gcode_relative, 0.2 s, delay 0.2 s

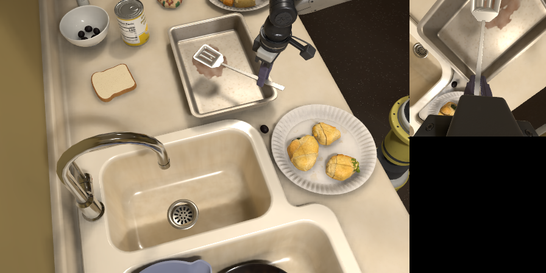R 424 -162 1011, 6 -6 -100, -74 -67 0, 12. Camera 701 419 1797, -10 -50 -86, -97 25 -4

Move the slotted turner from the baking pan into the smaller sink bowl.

G91 G1 X0.1 Y-0.7 Z0.0 A-0.2 B0.0 C0.0 S0.0
